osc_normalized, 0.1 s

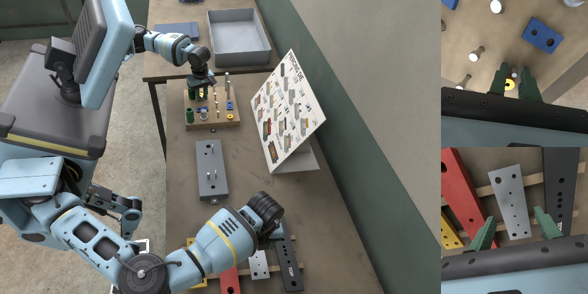R 588 -336 891, 0 1 -100, 100 0 0, 66. L 475 381 873, 0 1 -100, -94 -35 0, 24. Base. Camera 446 -709 1757, 7 66 -75, 99 -11 -1

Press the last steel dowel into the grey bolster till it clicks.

[0.000, 0.000, 0.000, 0.000, 0.000, 0.000, -0.20, 0.000, 0.000, 0.000, 0.000, 0.000, 0.000, 0.56, 0.000, 0.000, 0.000]
